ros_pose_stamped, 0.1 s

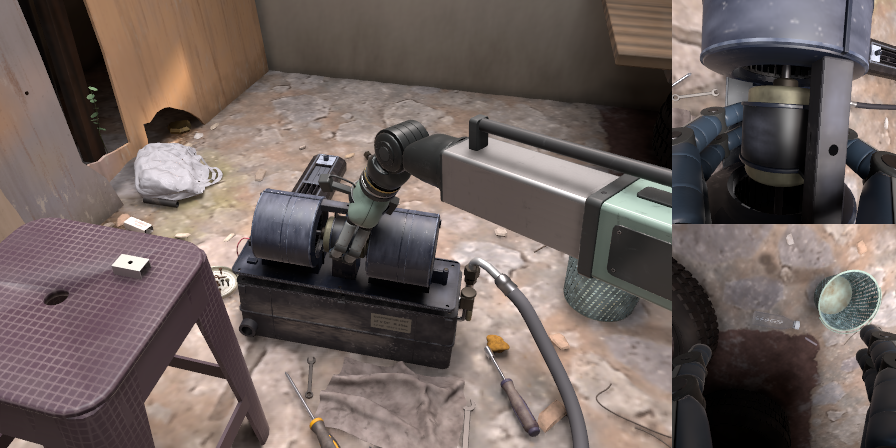R 655 107 409, 0 0 -100, 0 100 0, 126, tips 0 -75 146, 12 74 147, -12 74 147. L 452 744 236, 25 39 -89, 96 4 29, 60, tips 0 38 145, 12 -39 147, -12 -39 147. Camera -313 536 857, 77 23 -60, 27 -96 -1
right_pose: {position: {x: 0.6547, y: 0.1069, z: 0.4093}, orientation: {x: 0.000, y: -1.000, z: 0.001, w: 0.000}}
right_gripper: {position: 0.1261}
right_thumb: {thumb_x: 0.0000, thumb_y: -0.0749, thumb_z: 0.1456}
right_index: {index_x: 0.0115, index_y: 0.0736, index_z: 0.1467}
right_middle: {middle_x: -0.0115, middle_y: 0.0736, middle_z: 0.1467}
left_pose: {position: {x: 0.4521, y: 0.7444, z: 0.2358}, orientation: {x: -0.651, y: -0.720, z: -0.236, w: 0.040}}
left_gripper: {position: 0.0597}
left_thumb: {thumb_x: 0.0000, thumb_y: 0.0379, thumb_z: 0.1449}
left_index: {index_x: 0.0115, index_y: -0.0387, index_z: 0.1467}
left_middle: {middle_x: -0.0115, middle_y: -0.0392, middle_z: 0.1467}

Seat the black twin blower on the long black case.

right_pose: {position: {x: 0.6546, y: 0.1068, z: 0.4096}, orientation: {x: 0.000, y: -1.000, z: 0.000, w: 0.000}}
left_pose: {position: {x: 0.4512, y: 0.7407, z: 0.2280}, orientation: {x: -0.651, y: -0.720, z: -0.237, w: 0.040}}
left_gripper: {position: 0.0449}
left_thumb: {thumb_x: 0.0000, thumb_y: -0.0035, thumb_z: 0.1289}
left_index: {index_x: 0.0115, index_y: -0.0032, index_z: 0.1366}
left_middle: {middle_x: -0.0115, middle_y: -0.0036, middle_z: 0.1373}
